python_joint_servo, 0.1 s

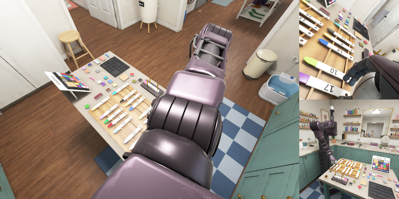R joints -9 89 -73 116 -33 -51 148, 208 -415 55, 5 3 -100, 84 -54 3, 27, tips 12 20 105, 20 59 106, 5 59 105, -8 34 55, -18 33 50. Torso joints 817. Base. Head -64 56. Camera 81 -67 706, 24 -50 -83, -90 -44 0
arm.servo_j([-0.152, 1.548, -1.267, 2.020, -0.573, -0.895, 2.580])
arm.gripper.move(0.027)
arm.move_thumb(0.012, 0.020, 0.105)
arm.move_index(0.020, 0.059, 0.106)
arm.move_middle(0.005, 0.059, 0.105)
arm.move_ring(-0.008, 0.034, 0.055)
arm.move_little(-0.018, 0.033, 0.050)
torso.move(0.817)
base.move(0.000, 0.000, 0.000)
head.move(-1.121, 0.976)

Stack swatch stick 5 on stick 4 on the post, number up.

arm.servo_j([-0.187, 1.495, -1.298, 1.977, -0.759, -0.867, 2.563])
arm.move_thumb(0.012, 0.019, 0.105)
arm.move_ring(-0.009, 0.034, 0.055)
head.move(-1.119, 0.976)
